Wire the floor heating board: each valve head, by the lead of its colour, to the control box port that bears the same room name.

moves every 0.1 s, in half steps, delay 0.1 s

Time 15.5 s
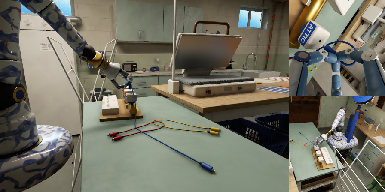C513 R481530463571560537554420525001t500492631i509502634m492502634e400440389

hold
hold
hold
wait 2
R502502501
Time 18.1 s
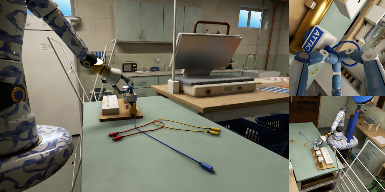C513 R483536463571559537554419524000t500493630i509503634m493503634e402441394

hold
R501498503
R501492503499500502500
hold
hold
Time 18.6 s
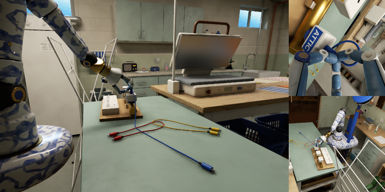C513 R483535463571560537555420524000t500492631i509501634m493502634e402441394

hold
R500496500t500505497i487496490m513495490
R498494499t500501500i493499494m506499494
Rt500497501i501504497m499504497
R499494497t500495501i503505498m496505498
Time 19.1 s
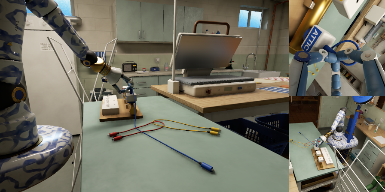C513 R483535463571560537555420524001t500491631i509501634m492502634e402441393

Rt500495502i504506499m495505499
Ri503505500
Ri502504500m498501500
Ri500501500
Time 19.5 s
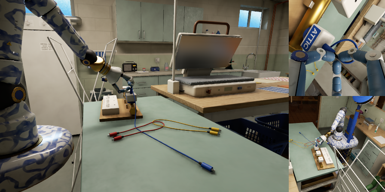C513 R483534463571560537555420524012t500486633i512508632m488507632e401441393

hold
hold
R498502499
Ri500499500
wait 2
R491492495t500494500i505503501m495503501
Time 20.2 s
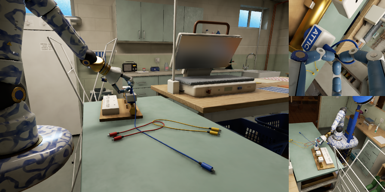C513 R483534463571560537555420524012t500486633i512507632m488507632e401441393

R479482487
R462470469497500503500i504502500m496502500
R452464453493500508500
R465478440483500520500
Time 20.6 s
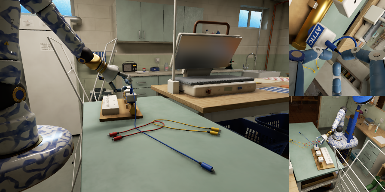C513 R477530458570561536556421525022t500481633i516509633m484509633e399438379

R483498436473498531500
R497512436468496540500
R509522434466496546500
R516524430465496550500
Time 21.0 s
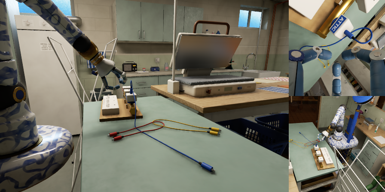C513 R473530444553581524571442539023t500480633i517509632m483509632e400438371

R520520425464494552500
R521516421466492554500
R521520423466492554500
R521532427466494554500
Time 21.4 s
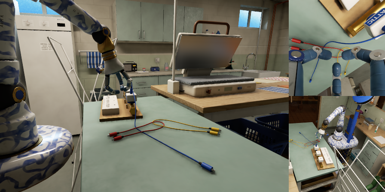C513 R477535425514599500583489554023t500480633i517509632m483509632e404440387

R521548433466494554500
R517560440468494555500
R508566450470494553500
R499564458475494546500
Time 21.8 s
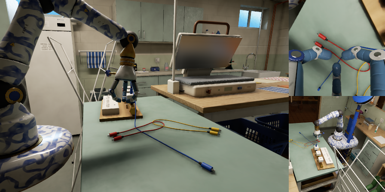C513 R479545413479596479578529556023t500480633i517509632m483509632e423453411

R492558466481496534500e563562552
R487548475487498521500
R488532486493500510500
R492520491
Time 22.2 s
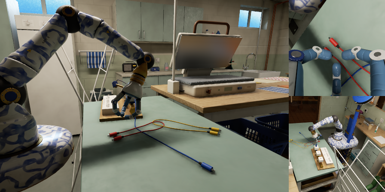C513 R476557406459585467567553553023t500480633i517509632m483509632e432463418

hold
R498502499
hold
hold
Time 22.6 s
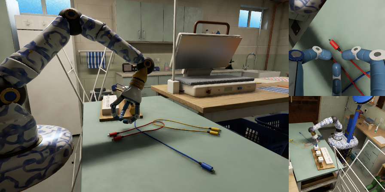C513 R476559406459585467567553552023t500480633i517509632m483509632e432463418

R499508496502502501500
R497518491502508501500
R492528487500514500500
R488536484500516500500
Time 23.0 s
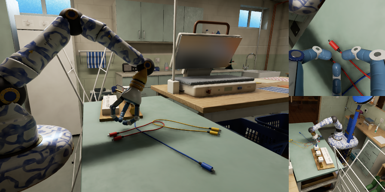C513 R475561404457585469568553550023t500480633i517509632m483509632e434464418

R486534485503510499500
R487528489503506499500
R489516494500502500500
R495510496
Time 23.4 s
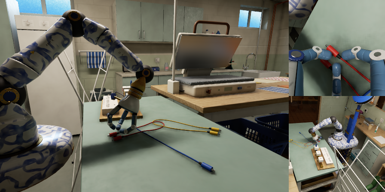C513 R472568402455585473572553545023t500480633i517509632m483509632e436465418

hold
hold
Rm500501500
hold
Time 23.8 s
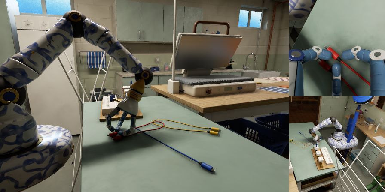C513 R472569401455585472572553545023t500480633i517509632m483509632e436465419

Rt500504500i498499500m502499500
R498500499t500506500i496498500m504498500
R498502499500502500500i496498500
Rt500505500i496498500m504498500
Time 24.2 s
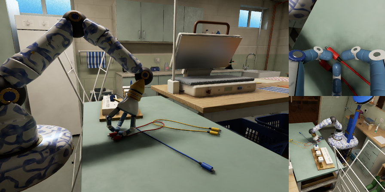C513 R472569401455585472572553545015t500485633i514508632m486508632e436465419

Rt500504500i496498500m504498500
Rt500499500i496498500m504498500
R500500500i496498500m501500500
Ri496498500
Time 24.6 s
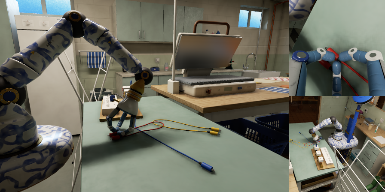C513 R472569401455585472572553544009t500487633i510506633m489506633e436465419

Ri498499500m499501500
Rt500504498i497498497m505497497
Rt500507496i493496494m509495494
Rt500509495i490495492m512493492
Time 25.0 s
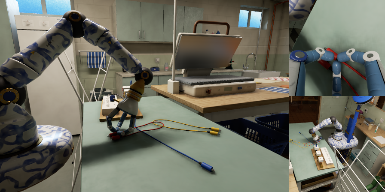C513 R472569401455585472572553544007t500487632i508504632m489506633e436465419

hold
hold
Rt500504499i490496493m511495493
hold
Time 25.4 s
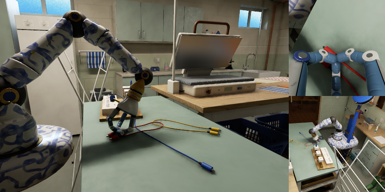C513 R472569401455585472572553545002t500492629i508503632m491504632e436465419

Rt500504498
Rt500505498i489495492m512495492
hold
hold
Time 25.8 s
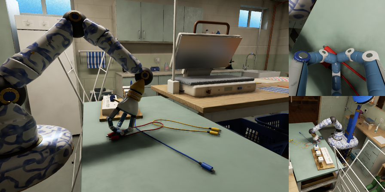C513 R472569401455585472572553545001t500493630i508503633m491504633e436465419

hold
Re504494487
Re508488475
R500494500
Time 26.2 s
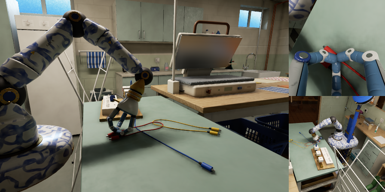C513 R472569401455585472572553545001t500493630i508503633m491504633e437464416

R500484500
R497470510501500496500
R495454523503500490500
R489446541509502480500t500505497i488494491
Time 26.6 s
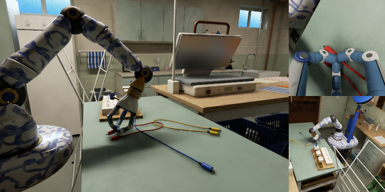C513 R471563404458587473574550545001t500493630i508503633m492504633e433459413

R485446558515504465500
R482452570520504458500
R479460577523504455500
R481466580523504455500m512495491
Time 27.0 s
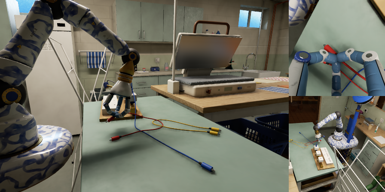C513 R469554416480597485585525547000t500493630i508503633m492503633e414446403

R481468580523506455500
R481470580523506455500
R481470580525504454500
R481470580525504454500
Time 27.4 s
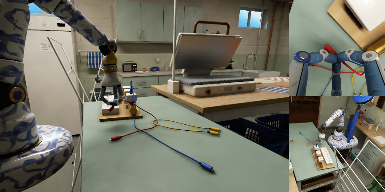C513 R465547436518598503588482544000t500493630i508503633m492503633e402440389

R482470580525506454500
R482472582525504454500
R482476582527504454500
R480480582527504456500m512495491
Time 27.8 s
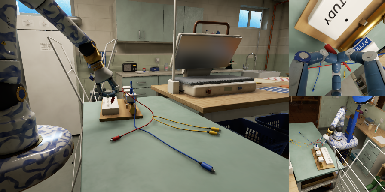C513 R462540454550584520577446534000t500493630i508503633m492503633e398439385

R481484580526502458500
R484490575522502463500
R488498563518502470500e458518566
R491504548513500479500e461518557
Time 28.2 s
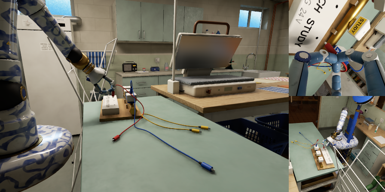C513 R458538470569565530561424523000t500493630i508503633m492503633e391441396

R494504532508500488500
R501504515
hold
R502500501
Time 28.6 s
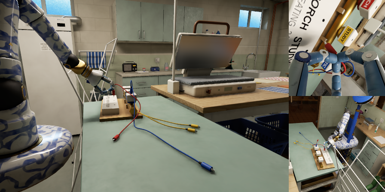C513 R457539474573561532557421520000t500493630i508503633m492503633e387443402

hold
hold
hold
R498502506497496497500
R496506513494494494500
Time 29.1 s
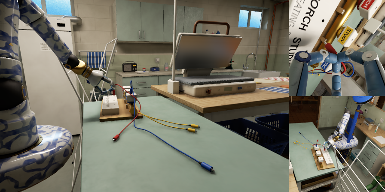C513 R458539474573560533557420520000t500493630i508503633m492503633e387444402

R494512525490492491500
R492514531489490490500
R492516531487488489500
R492516531487488489500
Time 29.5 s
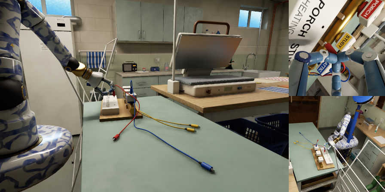C513 R456542481575558533549419532000t500493630i508503633m492503633e384447409

R494516525488490492500
R494516517492492493500
R498514508493494496500
R499508504497496497500
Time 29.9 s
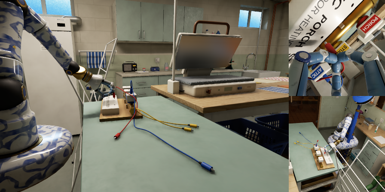C513 R455546485576556533543419540000t500493630i508503633m492503633e381451415

hold
hold
R500500500
hold
R498500499499500502500
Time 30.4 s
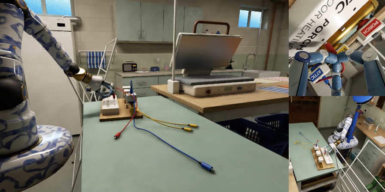C513 R455546485576556534541419541000t500493630i508503633m492503633e381451415

R498498499499500504500
R498496499498500506500
R498496499498502508500
hold
